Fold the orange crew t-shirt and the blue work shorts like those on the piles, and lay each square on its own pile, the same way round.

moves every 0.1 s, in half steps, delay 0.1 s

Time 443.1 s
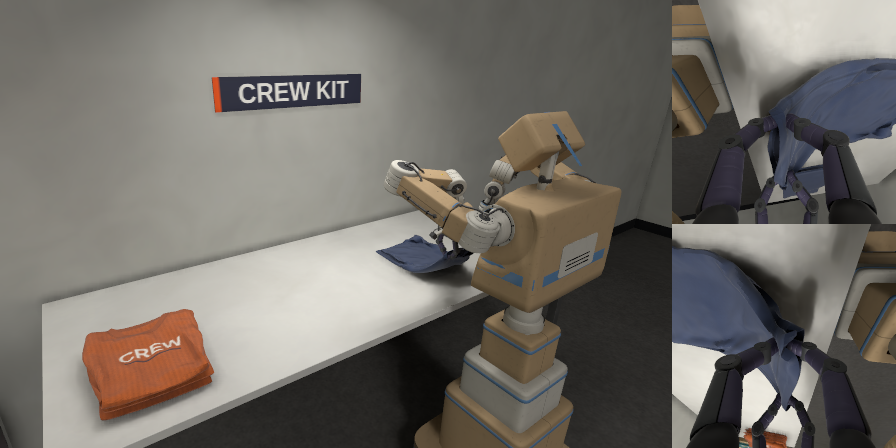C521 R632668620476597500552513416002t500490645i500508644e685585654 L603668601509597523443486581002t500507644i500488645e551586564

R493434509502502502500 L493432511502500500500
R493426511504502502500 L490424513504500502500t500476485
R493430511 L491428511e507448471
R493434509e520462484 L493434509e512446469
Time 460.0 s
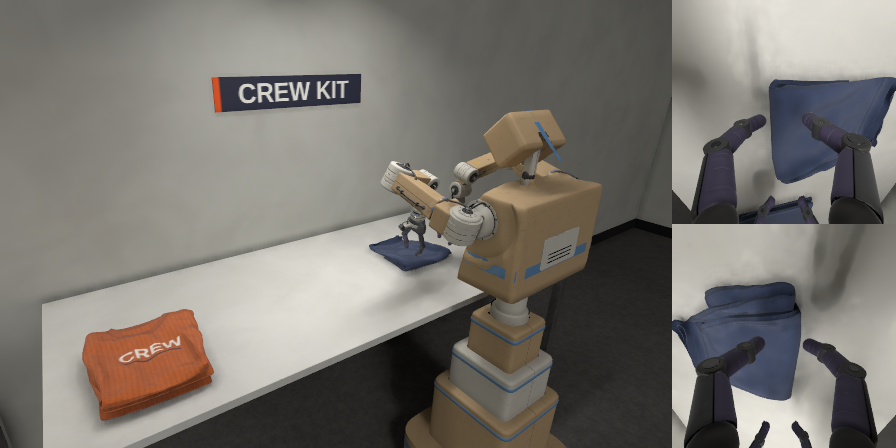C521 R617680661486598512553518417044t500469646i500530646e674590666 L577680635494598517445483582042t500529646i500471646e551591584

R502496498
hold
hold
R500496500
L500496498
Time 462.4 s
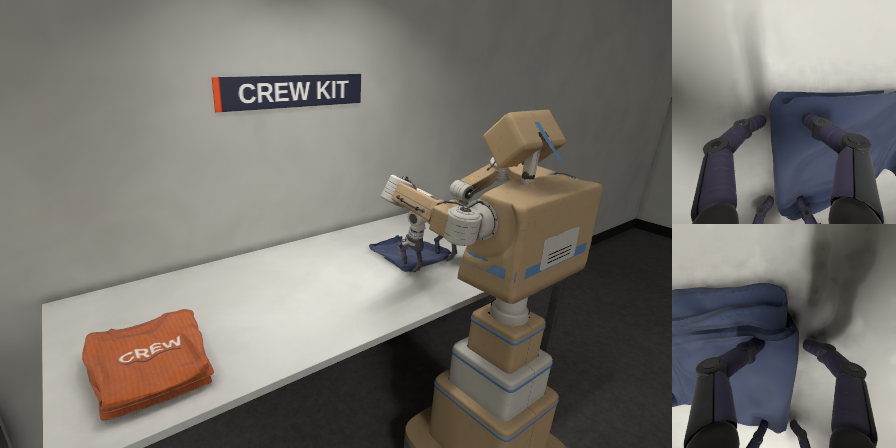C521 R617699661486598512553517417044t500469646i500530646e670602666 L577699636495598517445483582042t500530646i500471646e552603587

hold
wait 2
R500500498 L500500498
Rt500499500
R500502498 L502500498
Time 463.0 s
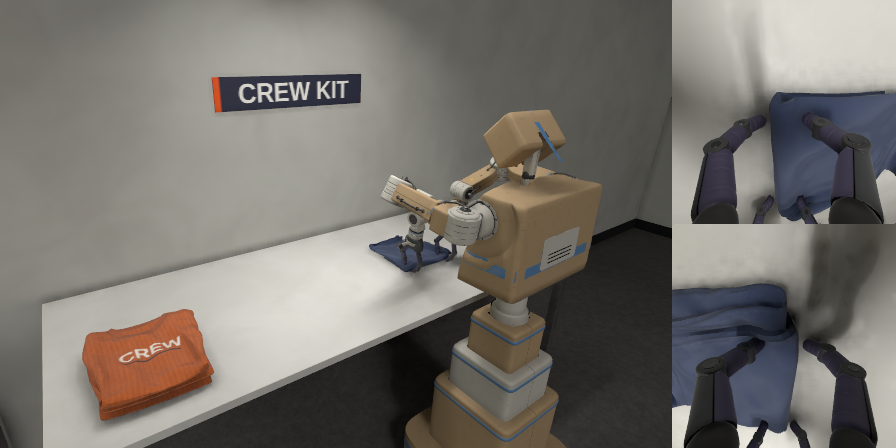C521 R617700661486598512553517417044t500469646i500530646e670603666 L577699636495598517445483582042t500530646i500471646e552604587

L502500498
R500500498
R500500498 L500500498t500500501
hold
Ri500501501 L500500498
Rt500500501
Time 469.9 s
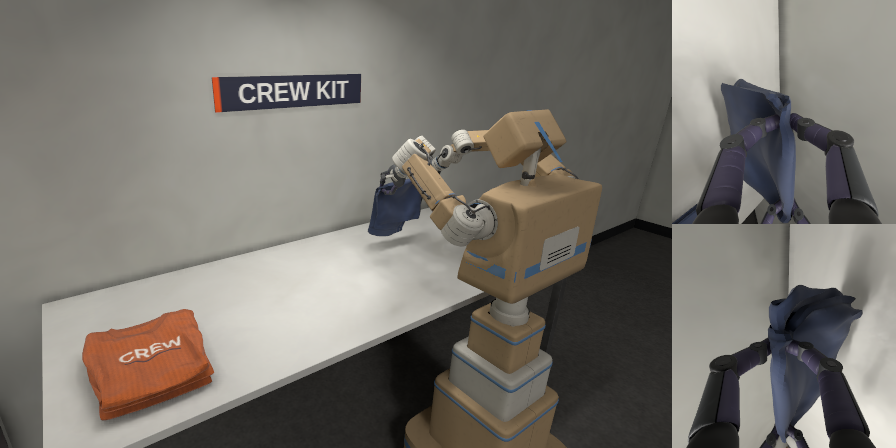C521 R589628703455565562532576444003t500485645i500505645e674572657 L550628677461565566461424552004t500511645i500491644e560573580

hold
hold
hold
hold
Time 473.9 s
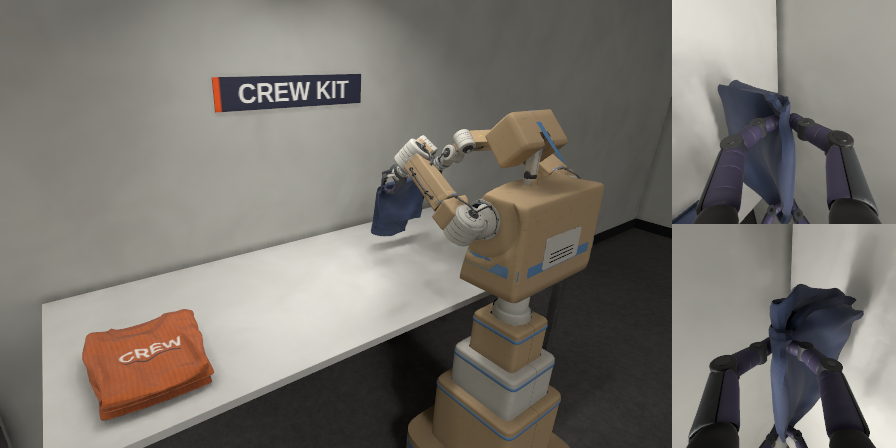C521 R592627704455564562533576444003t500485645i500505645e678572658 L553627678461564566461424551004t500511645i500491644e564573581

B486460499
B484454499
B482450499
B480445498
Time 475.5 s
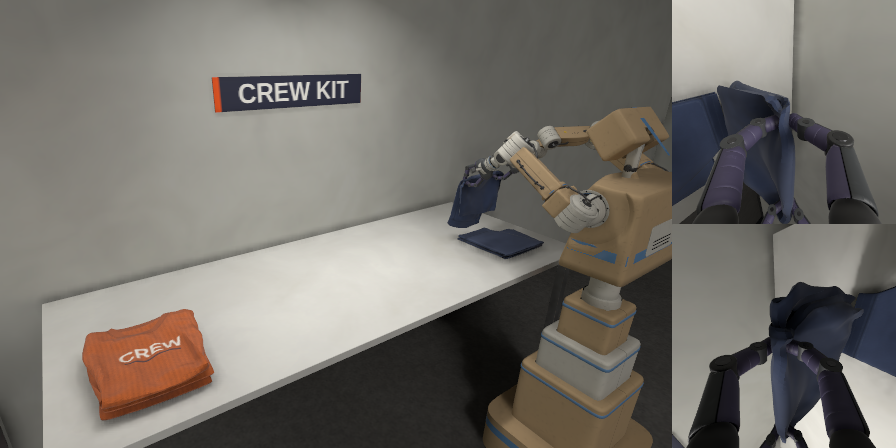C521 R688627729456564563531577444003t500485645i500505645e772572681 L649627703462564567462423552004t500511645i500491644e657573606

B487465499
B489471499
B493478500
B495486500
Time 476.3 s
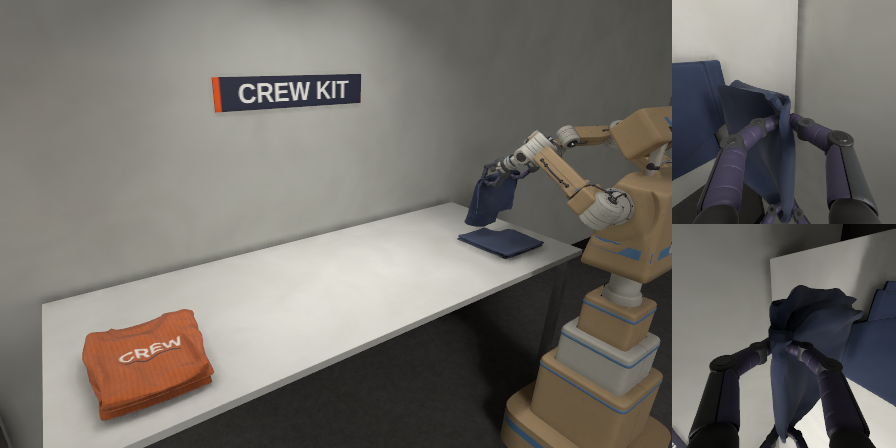C521 R708627733456564563531577444003t500485645i500505645e791572685 L668627708462564567462423552004t500511645i500491644e676573611

hold
hold
hold
hold
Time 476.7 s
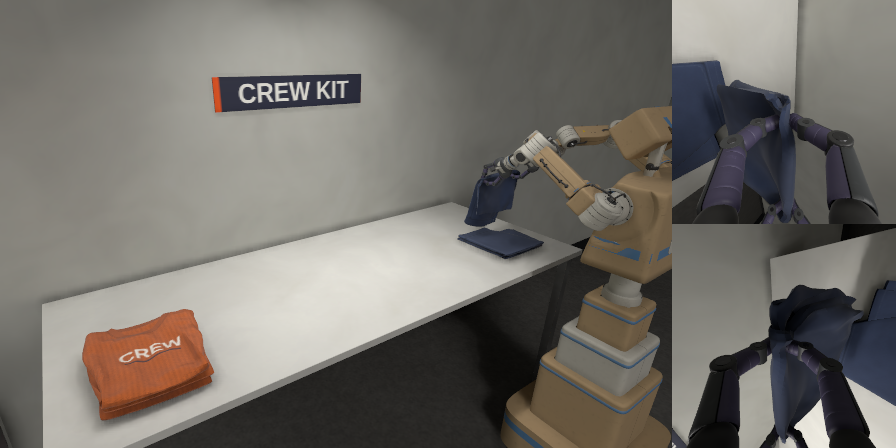C521 R708627733456564563531577444003t500485645i500505645e792572685 L668627708462564567463423552004t500511645i500491644e676573611

hold
hold
hold
hold
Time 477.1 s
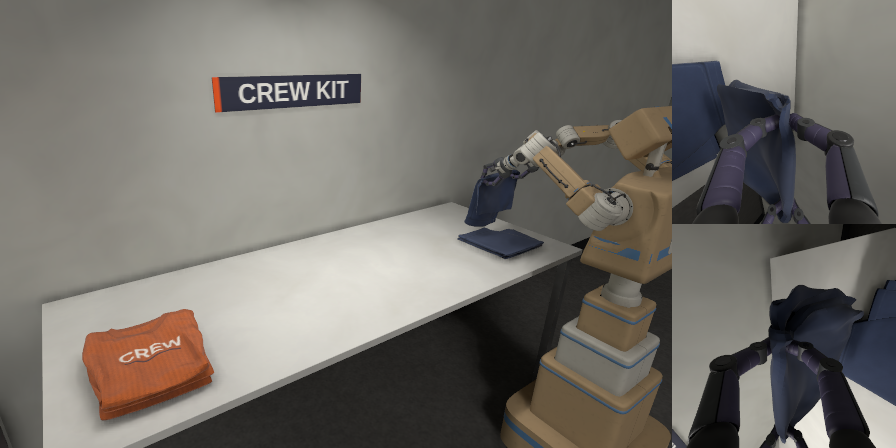C521 R708627733456564563531577444003t500485645i500505645e791572685 L668627708462564567462423552004t500511645i500491644e676573611

hold
hold
R494496503 L492496501
R483496508502500502500 L483498506502500502500
R472498515504500502500 L472500513504498502500
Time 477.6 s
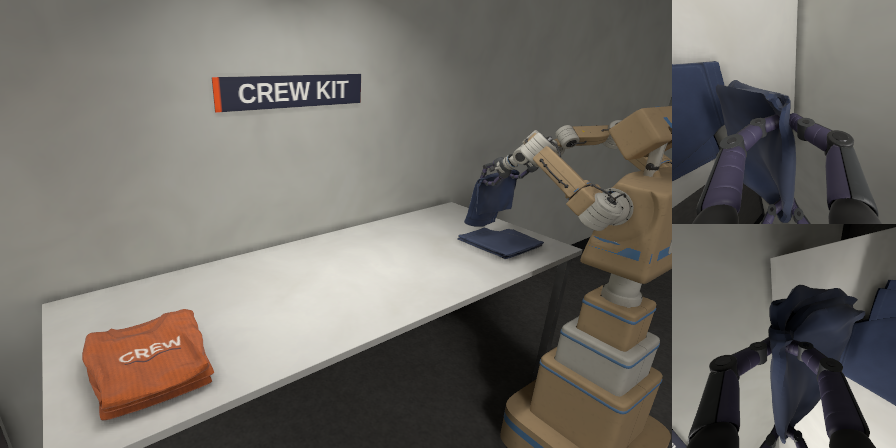C521 R707627734456564563531577444003t500485645i500505645e791572685 L667627708462564567463423552004t500511645i500491644e676573611

R466500518506500503500 L464500516
R461502520 L462502518504500502500
R464504518506500503500 L464502518506500503500
R464506518505498505500 L464506518507498505500
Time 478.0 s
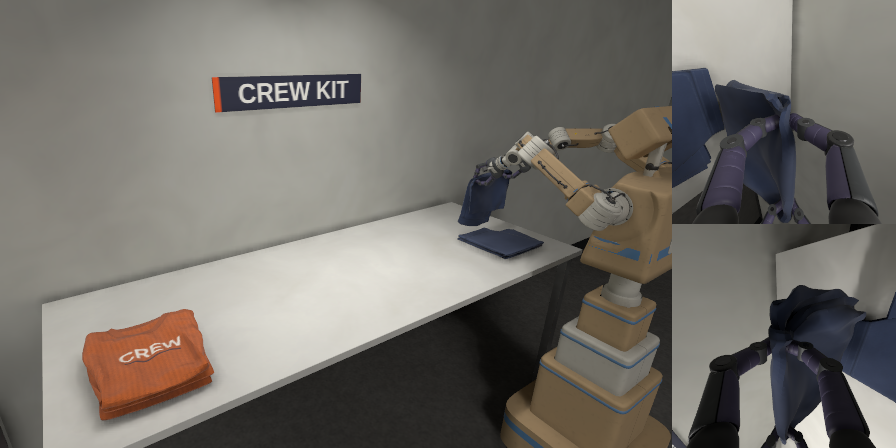C521 R699628738455562564530578445003t500485645i500505645e785575683 L660628713461562568463422551004t500511645i500491644e675575612

R466510518507498505500 L466512516507498505500
R474520513507500505500 L475522511507498505500
R485532506507500505500 L483532504
R496542500 L496540500504498502500
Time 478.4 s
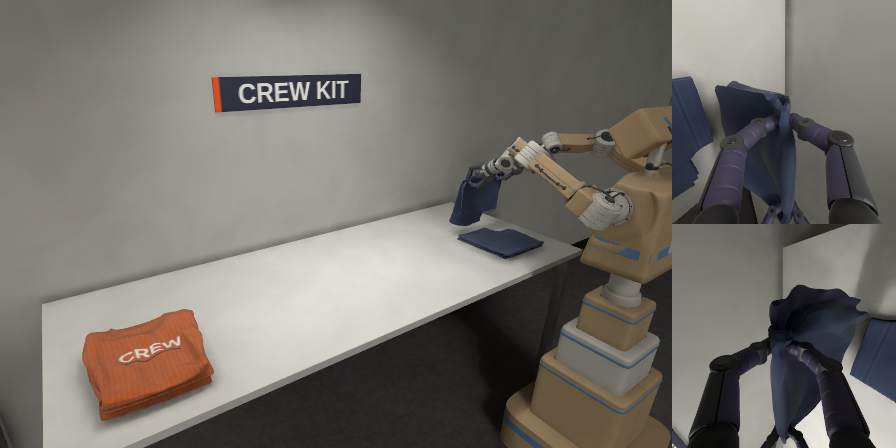C521 R692632742454558567529581449003t500485645i500505645e778581682 L653632716458558570465419547003t500511645i500491644e674580613

R502542498 L502542496
R505544495 L505544495
R507542493 L503542490
R510540487500500500500 L508540487
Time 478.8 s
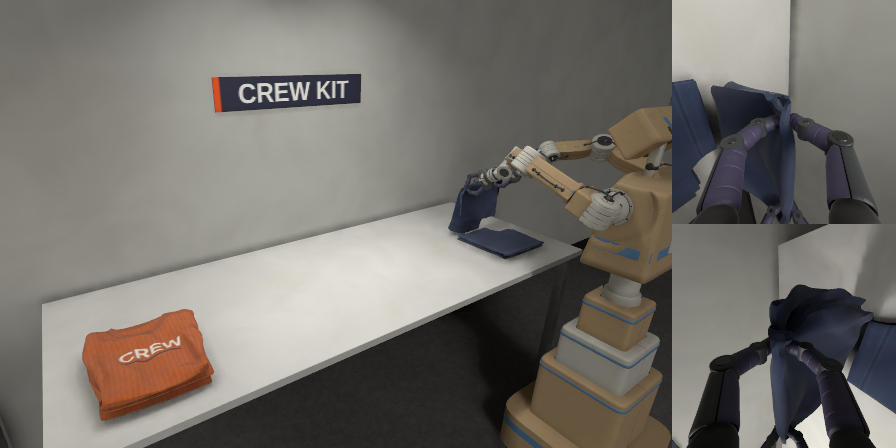C521 R692641742453557567528582450003t500484645i500504645e778586684 L653641716457557570465418546003t500511645i500491644e672585615

R512538483498500500500 L510538481498502498500
R515536478498500498500 L515536476
R517532474498500498500 L517532474498500498500
R520532470496500498500 L519530472498500500500
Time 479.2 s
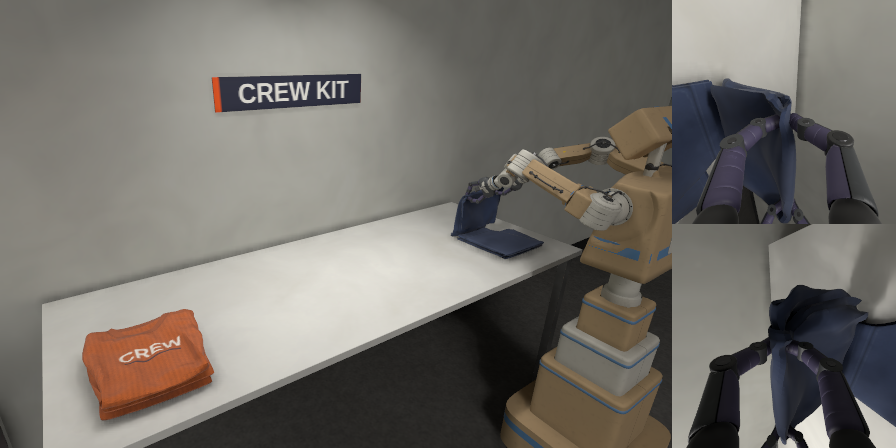C521 R694649738453558567529581449003t500484645i500504645e779589686 L655649713458558570464419547003t500511645i500491644e669588614

R522530470 L520530470498500500500
R522530470 L520532470496500498500e496508500
R520530470496500498500e504506504 L520532470e500506500
R519530472e502506502 L520528470496500498500e498508502
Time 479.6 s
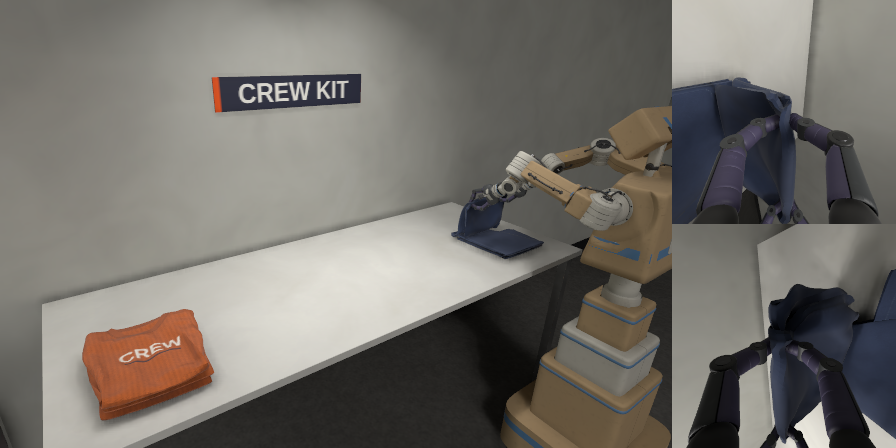C521 R698656733454560565529580448003t500485645i500505645e781591688 L658656707459560568463420548003t500511645i500491644e667589613

R520528470496498498500 L520528468496500498500
R522528468496500498500 L520530468496500498500
R522528468496500498500 L520528468496500498500
R522526468496500498500 L520526468496500500500
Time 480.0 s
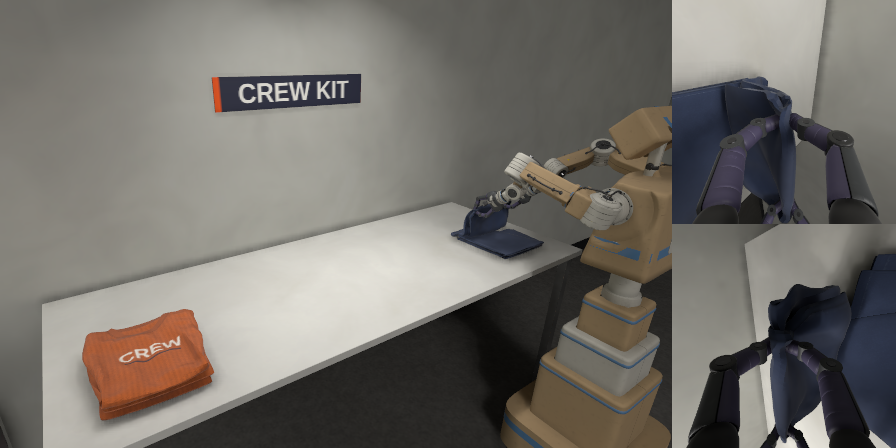C521 R702663727455562564531578445003t500485645i500505645e782591689 L662663701460562567462422550003t500511645i500491644e666590613

R522526468 L522526466496500498500
R522524468498500498500 L522524466496500498500
R522524466496500498500 L520524466496500498500
R522524466496500498500 L522524468
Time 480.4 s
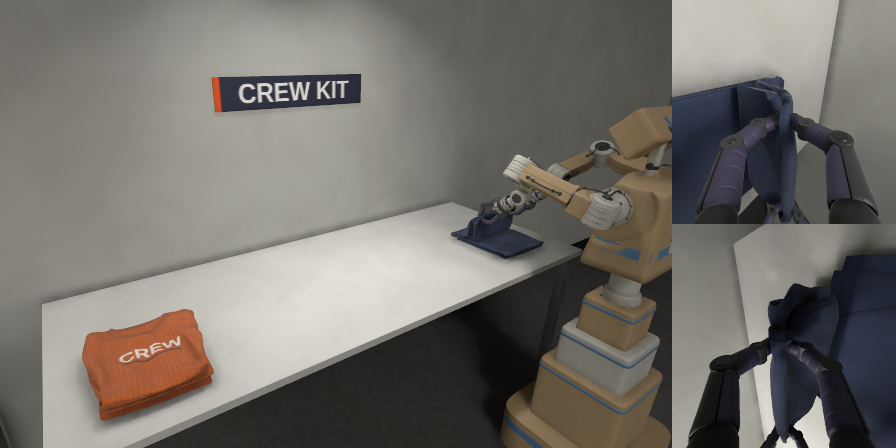C521 R706669721455564562532576444003t500485645i500505645e782593690 L666669695461565566461424552003t500511645i500491644e665592613

R522524466496500498500 L522526468496500498500
R522524468496500498500 L522526466496500498500
R522524468496500498500 L522524466494500497500
R522526466496500496500 L522524466494500497500
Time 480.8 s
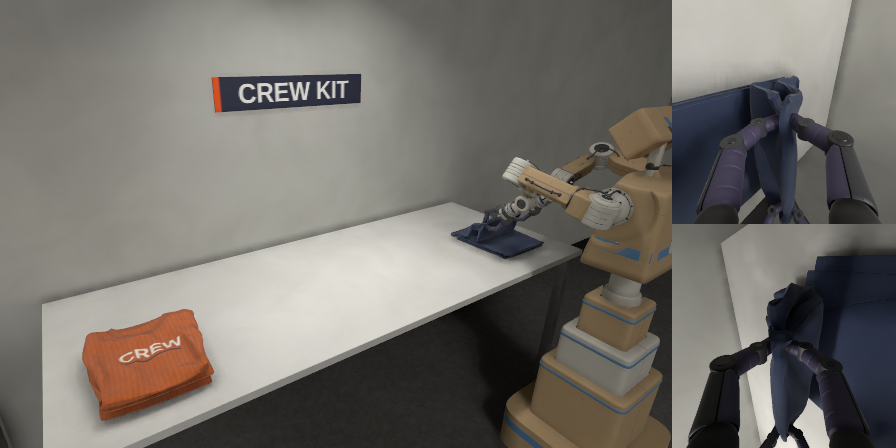C521 R710674714456567560533574442003t500485645i500505645e782596690 L671675688462567564460426554003t500511645i500491644e665594613

R522524466495500495500e492508497 L522524466494500497500e505508505
R522524466495500495500e494506497 L522524466494500497500e507508505
R522522466495500495500 L522522466494500497500
R522524466495500495500 L522522466495500495500
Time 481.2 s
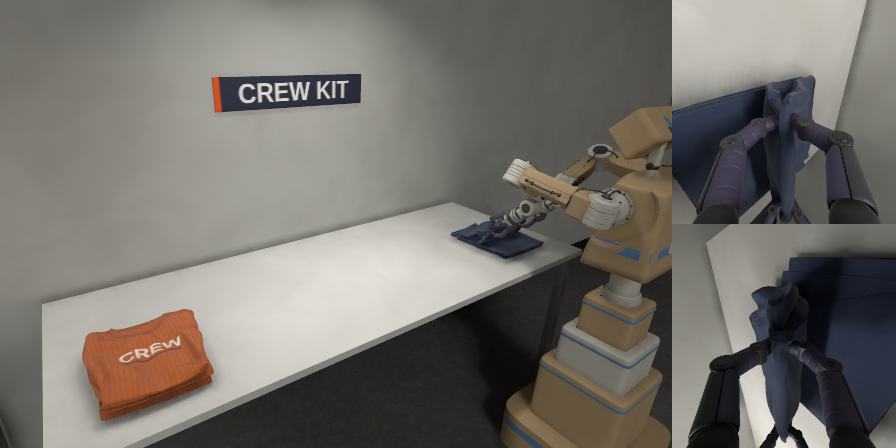C521 R714680708458570558535571439003t500485645i500505645e781597690 L675680682464570562458429557003t500511645i500491644e666596614

R522522464495500495500 L522522466493500495500
R522522466495500495500 L522522466493500495500
R522520466493500495500 L524522465494500497500
R522520468 L522520466494500497500
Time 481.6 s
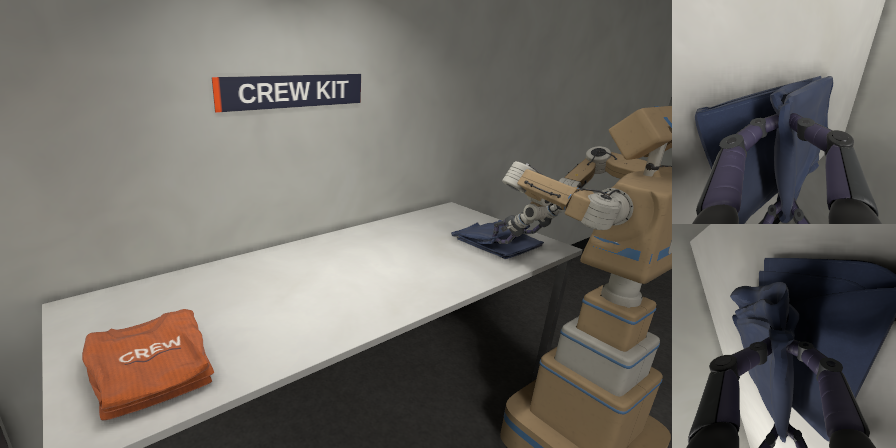C521 R719685701460573555538568437003t500485645i500505645e780600689 L679685675466574558456433560003t500511645i500491644e666598615

R520516470494500497500 L519516472494500497500
R515514476 L515512476
R512508481496500498500 L512508481496500498500
hold
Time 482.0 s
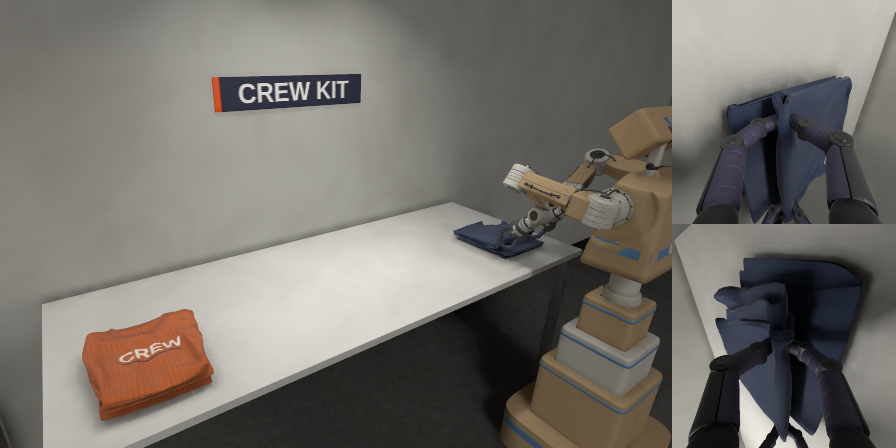C521 R722689696461576552539565434004t500485645i500505645e779602689 L683689670467576556455435562003t500511645i500491644e667601616

hold
hold
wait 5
R505500495504500502500 L507500495504500502500
R509504489507500505500 L509502489507500505500
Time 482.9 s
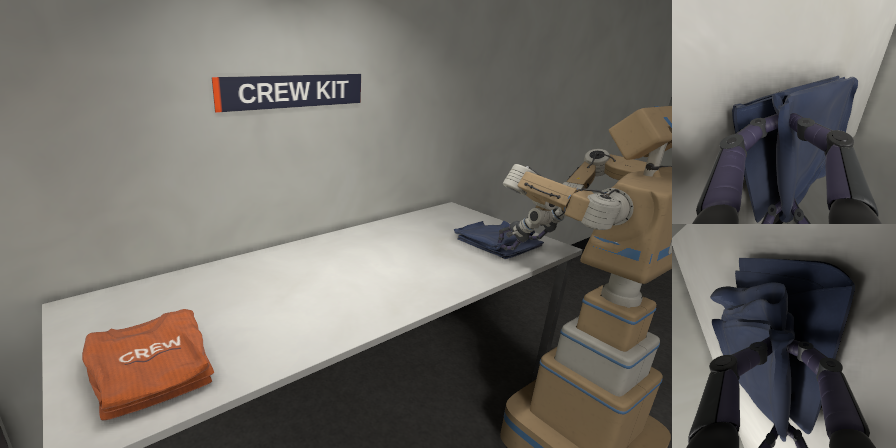C521 R723690695462577551539564434004t500485645i500505645e779602689 L683690670468577556455436562003t500511645i500491644e667601616

R514508486511502507500 L514506484509500507500
R516508484513502508500 L514508482511500507500
R516508482513500508500e467516474 L516510482513500510500e544518523
R518508480513500508500e462514465 L516510482515498510500e557520527
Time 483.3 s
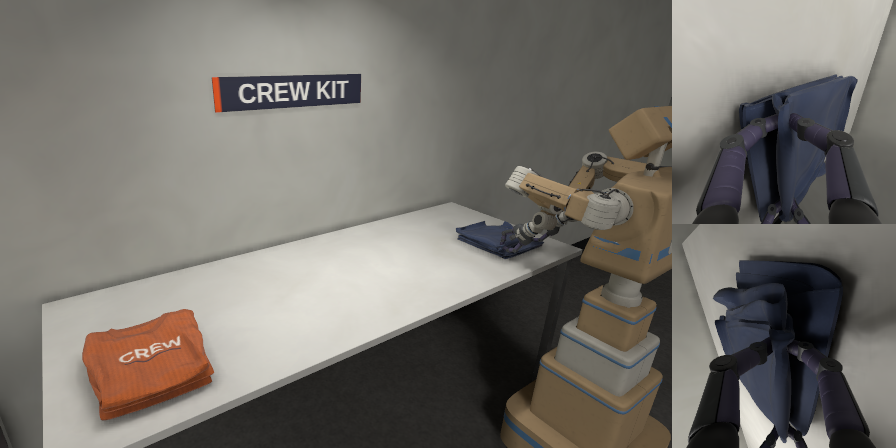C521 R725691693459571556536570438003t500485645i500505645e776606687 L685691667465572560457431558003t500511645i500491644e671604619

R516508482513502508500e456512461 L516508482513498510500e563520528
R514506484511502507500e459512457 L516506484511500507500e558514521
R510506487509500507500e463506457 L514506487507500505500e548506516
R509502489507500505500e468500462 L509504491506498503500e539504511
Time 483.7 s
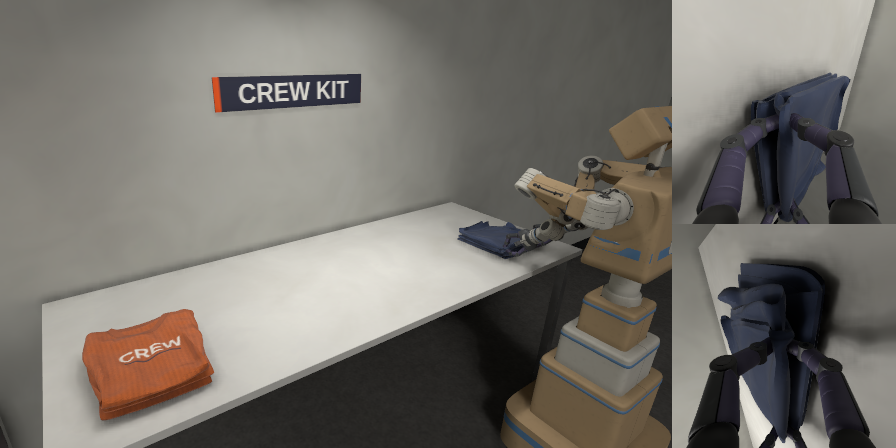C521 R727693691455564562532577444003t500485645i500505645e767608679 L688693665461564566462423552003t500512645i500492644e683607624

Re481498476 Le522500505
hold
hold
hold
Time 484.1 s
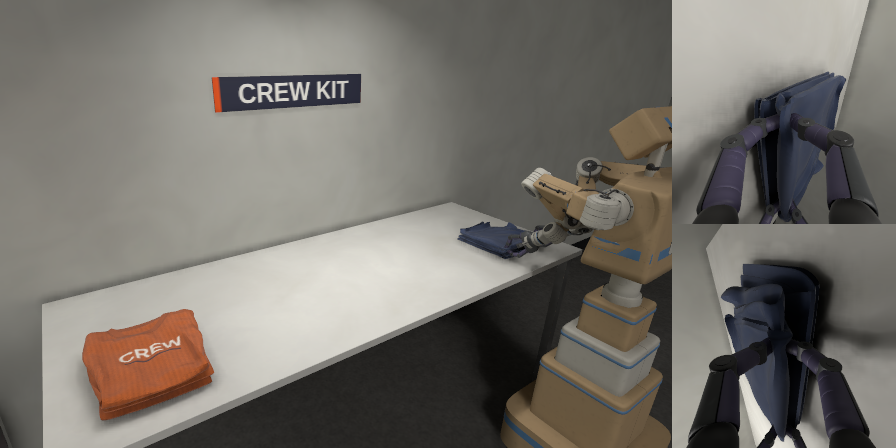C521 R728694689453561564530579447003t500484645i500504645e763608673 L689693664460562568462421549003t500512645i500492644e689607625

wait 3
R502496498t500524488i500468478 L502498496t500477487i500530481
R502494498t500511495i500487491 L503496494t500491495i500513493
R502492498498500500500t500493500i500513500 Lt500510500i500489501
R502492496t500486501i500525501 L503494494498500500500t500518501i500479503
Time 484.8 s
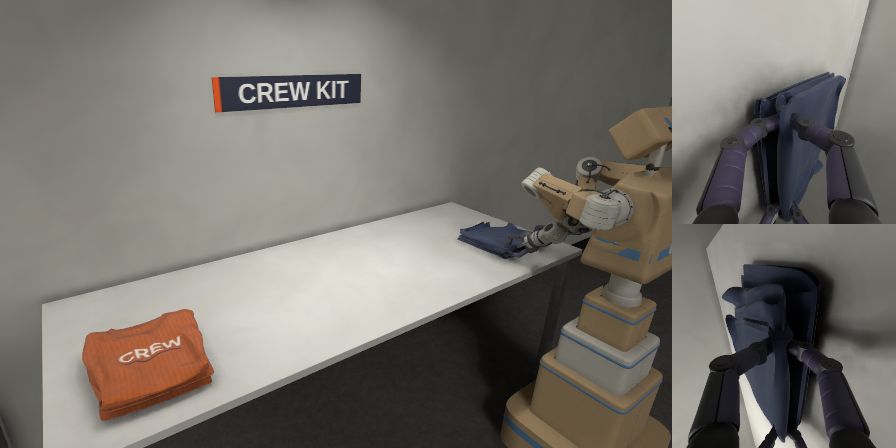C521 R728693690454561564530579446005t500484645i500505645e763607673 L689693664460562568462422549005t500513645i500492644e689607625

R503492494498500498500t500484502i500527502 L502492496t500519501i500476502
R503492494i500526501 L500492496t500514501i500475503
R502494496t500496500i500523501 L500496496498500500500t500504500i500476502
R502494498t500500499i500522502 L500496496t500499500i500478502e502488500
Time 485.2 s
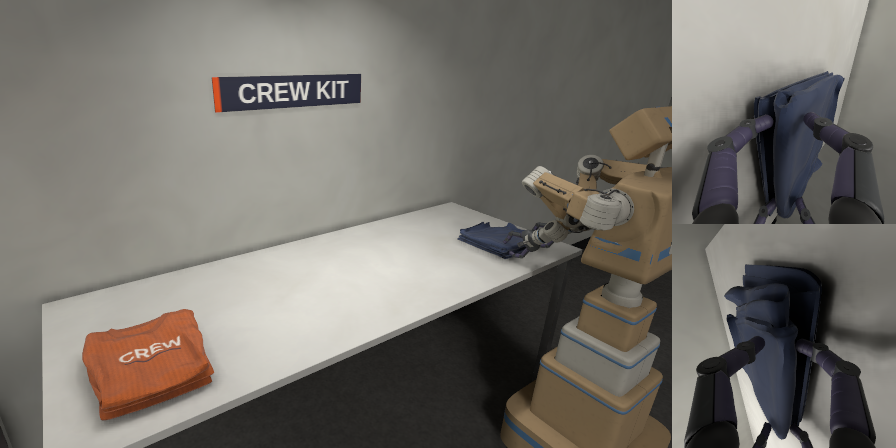C521 R728692689454563563531578446037t500469646i500523644e764606674 L689692663460562567462422550039t500533646i500478644e689606625

R502494498498502500500i500520502 L500496496498500498500i500480502e498486500
R502496496t500501500i500519502 L500494498i500482502e496488500
R502498496498500498500i500517502 L500496498i500494502
R502494496i500517503e498488498 L500490498i500508500
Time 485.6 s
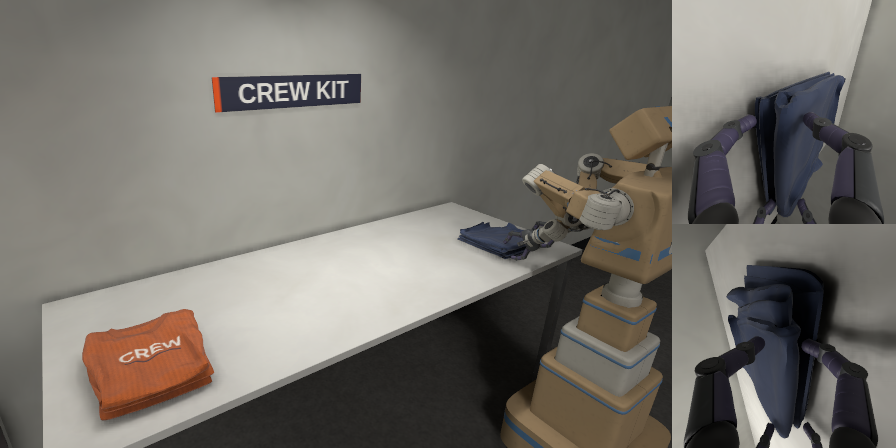C521 R728690689455563563531577445044t500469646i500530645e764604674 L689691663461564566462423551057t500531646i500458646e689604625

R502498496498500500500e498486496 L502494496498500500500i500512500
Re502494500 Li500511500
R502500496i500514502 Li500506500
Ri500513502
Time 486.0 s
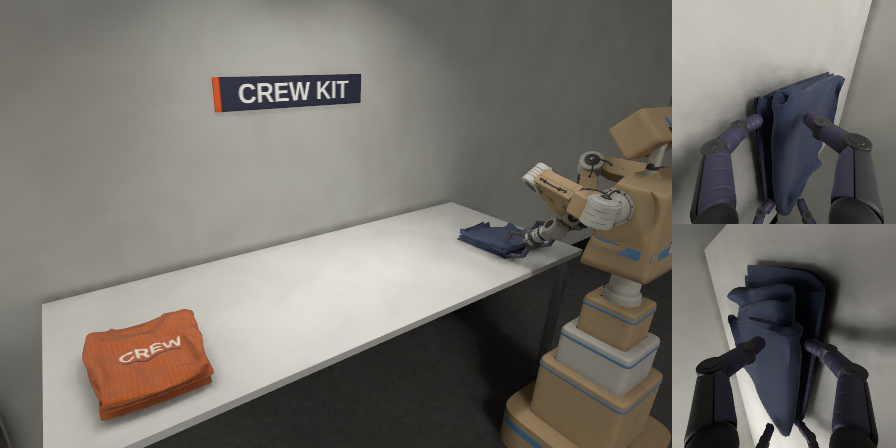C521 R729690689455564563532577444046t500470646i500532646e764601674 L689690663461564566461424552047t500531646i500468647e689602625

Ri500512502 Li500503500
hold
Ri500511502 Li500503499
Li500504499
R502502496i500511502 L500496496
R507498489495500495500i500510502 L505492489494500497500i500501500
R512492479487498490500 L512484481487500492500
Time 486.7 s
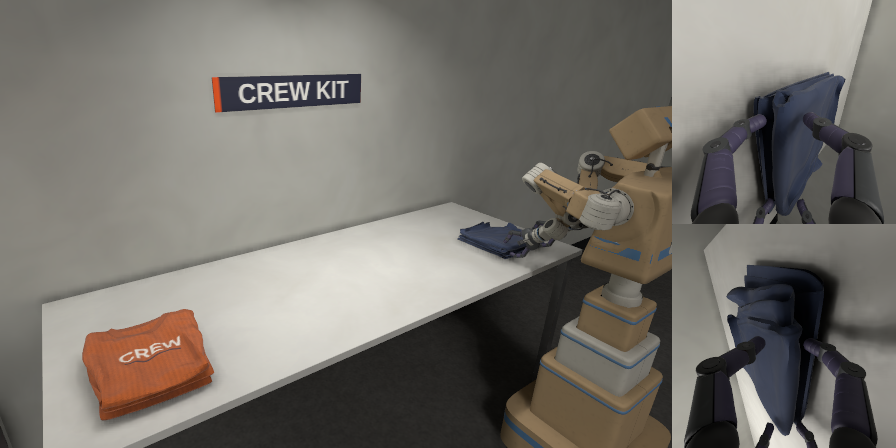C521 R729690689456564562532576444045t500470646i500531647e764602674 L689690662461565566461424552043t500531646i500472646e689602625

R517476476479498488500 L515470478481500488500i500499500e460436479
R515460478476498485500i500498499 L514456480476502483500e455416469
R510446483476498483500i500491498 L512444483476502483500e448416460
R505438491476498483500i500490498 L507438491476502485500e439426453
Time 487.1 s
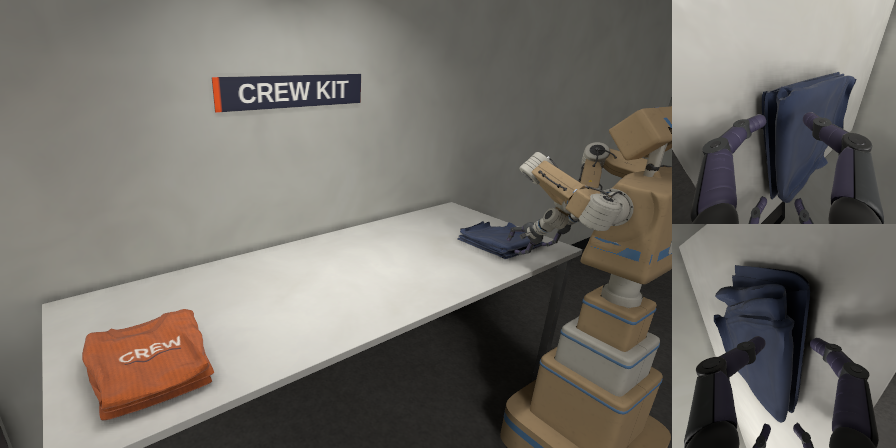C521 R732685685462577552539564434052t500470646i500539648e770594679 L691684658468576556455436562043t500531646i500471646e683592622

R504438500480498486500 L500440498477502487500
R503438512482500486500 L491438505479502489500
R505442523486500486500 L485442508481500492500
R506446531486500486500 L479446512483500492500
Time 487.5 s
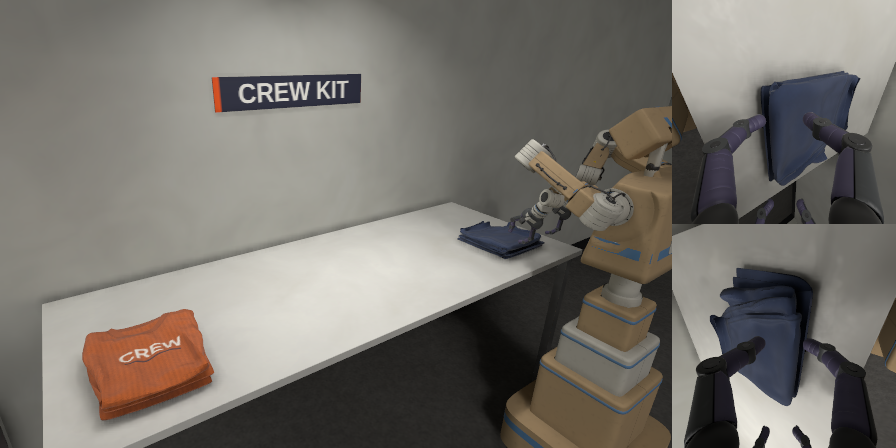C521 R733673686470586541546550426044t500470646i500531647e782582685 L691673658474586544451449571044t500531646i500471646e673579612

R508452537487500486500 L476452517485500492500
R505456541489500489500 L472458519485500494500
R503464541491498491500 L469462521487500494500
R503470541491500493500 L472468519489500495500
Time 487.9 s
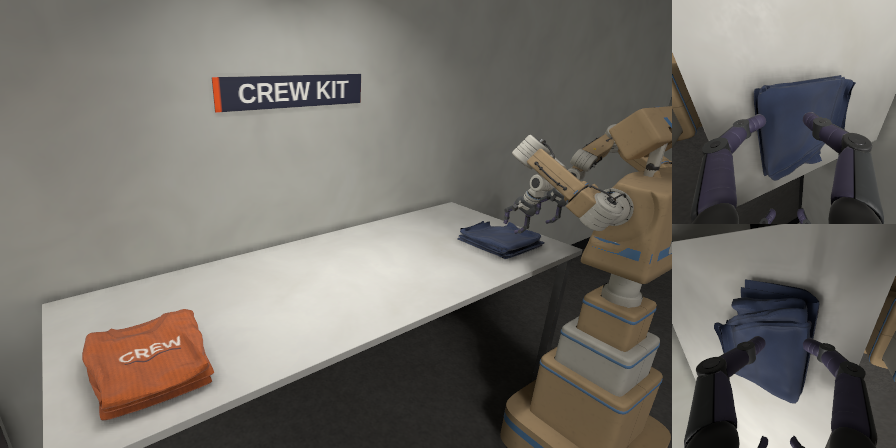C521 R734664693478592533550540423044t500470646i500530647e792576688 L685664662479592534449460576044t500531646i500471646e667574606

R504478533493500495500 L478478514492500497500
R503484523496500496500 L483484510496500500500
R503490512 L491490505498500500500
R500494502
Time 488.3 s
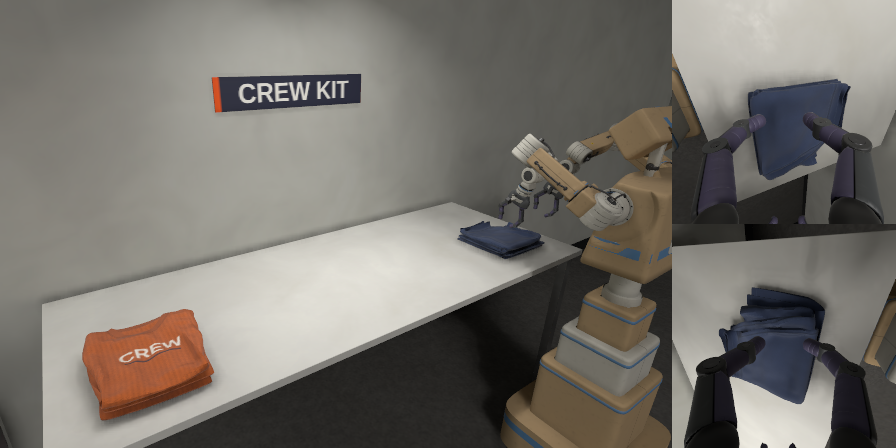C521 R734661700481594528552534421044t500470646i500530647e796575690 L681660665481594529448465578044t500531646i500471646e666572604

R500496498
hold
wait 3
L500500498
hold
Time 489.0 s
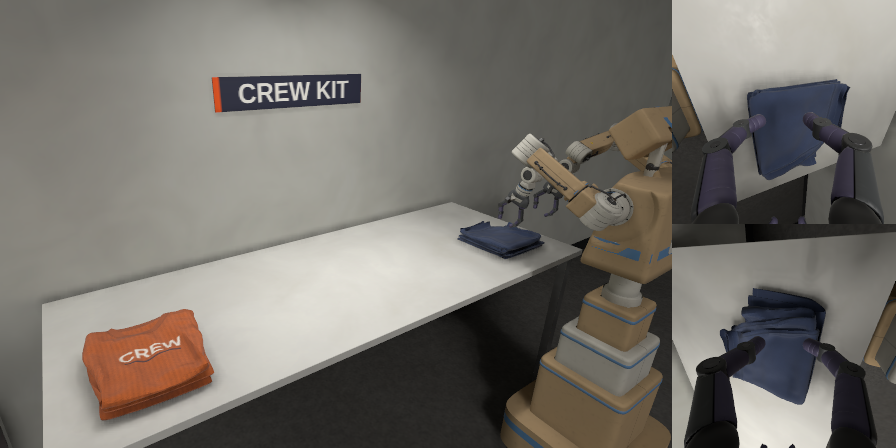C521 R734661700481594529552534422044t500470646i500530647e796575689 L681660665481594529448465578044t500531646i500471646e666572604

hold
hold
R496498504t500512500i500487500 L502498500t500512500i500487500
R489500511 L502498504498500498500t500518500i500482500
R482502518498500500500t500512500i500487500 L501502508496500496500
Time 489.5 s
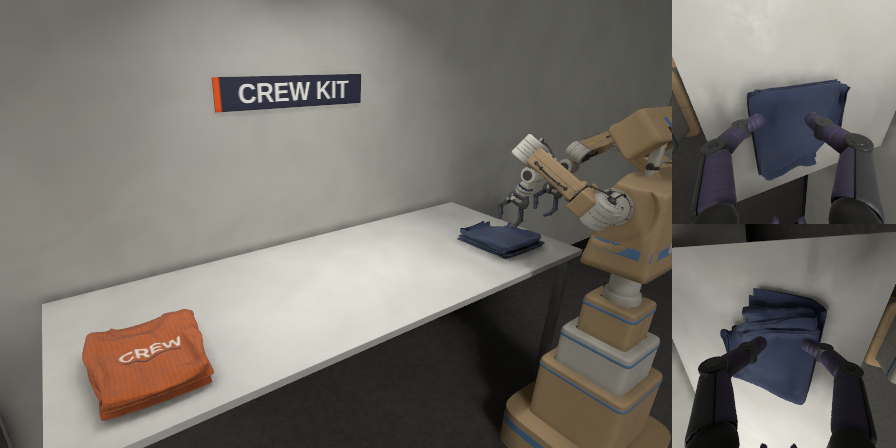C521 R734661701481594529552534422034t500475646i500525647e796575689 L681660665481594529448465578054t500536646i500466646e666573604

R475504521t500503500i500497499 L503504512495500495500t500508500
R473504523498500498500t500508497i500487495 L503506512495502495500i500496500
R475506525t500504500i500494500 L503506512495502495500
R475506525i500497501 L503506512495500495500
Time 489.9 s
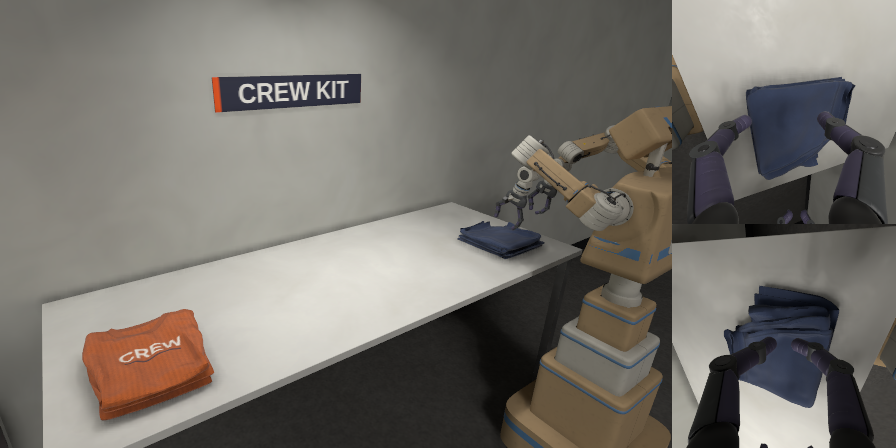C521 R728662706483595527552532421012t500485645i500513645e792577689 L681662668485596525448470580079t500548646i500453646e667574606

R475508523500500500500t500501502i500500502 L503508510495500495500
R475508523498500500500t500507498i500490496 L503510510495500495500
R475510523t500516493i500476488 L503512510495500493500
R477512522t500500501i500501500 L503512512493500493500
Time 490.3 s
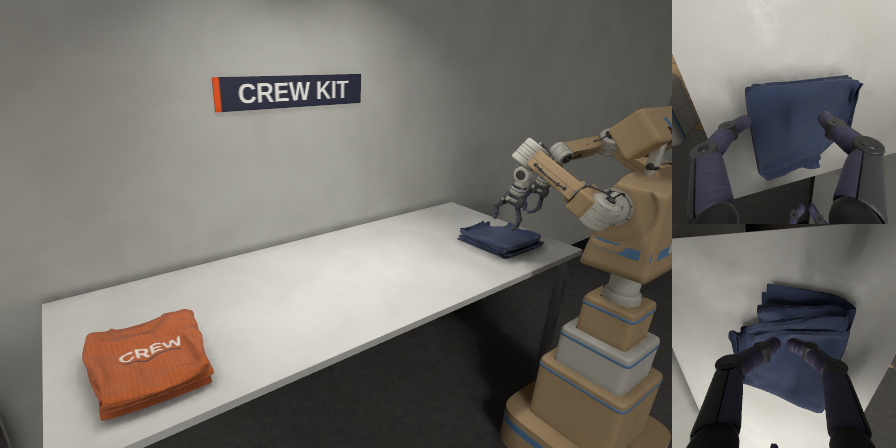C521 R723664711483595526552531421001t500490645i500508645e787581688 L682664671488597521447476581079t500548646i500453646e669577609

R477512522500500500500t500496502 L503514512493500493500
R477514522498500500500i500507503 L503516510493500493500
R475516521498500500500 L501518510493500493500
R480520520498500500500 L501522508493500493500
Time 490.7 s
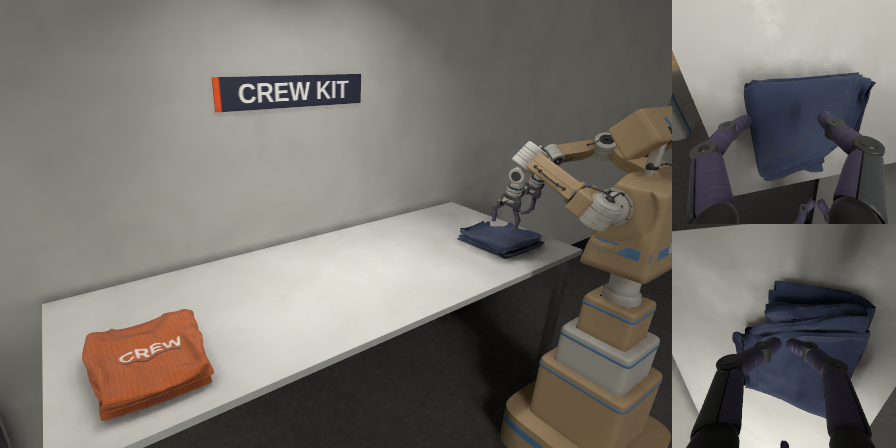C521 R718667716484596524552529420005t500489646i500511646e781585686 L682668673493599516446483582079t500548646i500453646e671580612

R482520518 L501522508493500493500
R482524518498500500500 L503526508493502493500
R482526516498500498500 L503528508491502493500
R486530513 L501532506491500493500
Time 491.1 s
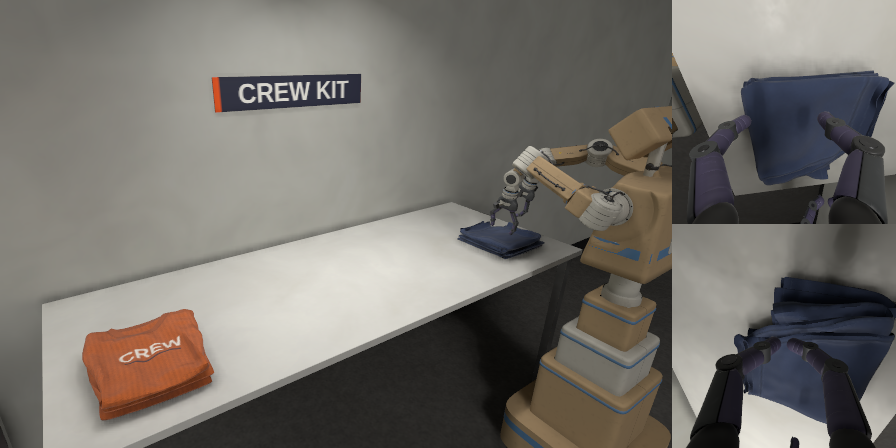C521 R714673720485596522553527419006t500488646i500511646e775591683 L682673676498600510446491583079t500548646i500453646e674585616

R491530509500500500500 L500532504491500491500
R495530505500500500500 L500534500493500493500
R500530504 L502536496495500495500
R500532500500500500500 L502536496
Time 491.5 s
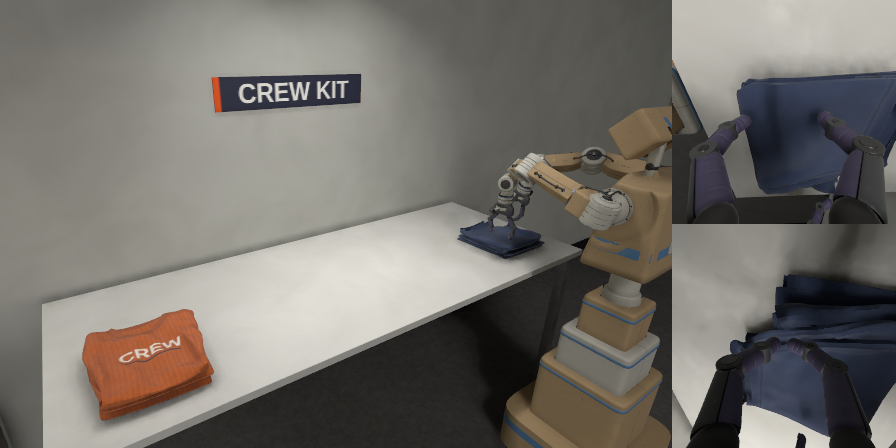C521 R711680722486597521553526419006t500488646i500511646e769598679 L682681677504600503445499584079t500548646i500453646e678592620

R502530498 L502534496
R502530496 L500536496
R504532498 L500534496
R511528505 L500524496
